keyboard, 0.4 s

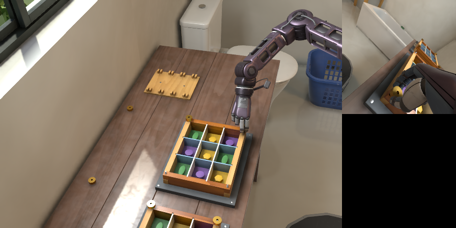R 194 1000 1018, 0 100 -1, -23 -1 -97, 16, tips 12 25 104, 20 53 105, 6 55 105, -8 34 51, -17 33 46. Base. Camera 1076, -5 67 74, 100 7 0

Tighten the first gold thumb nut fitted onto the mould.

> s1 e14 x15 middle 0 -1 -1 ring 0 0 -2 little 0 1 -2
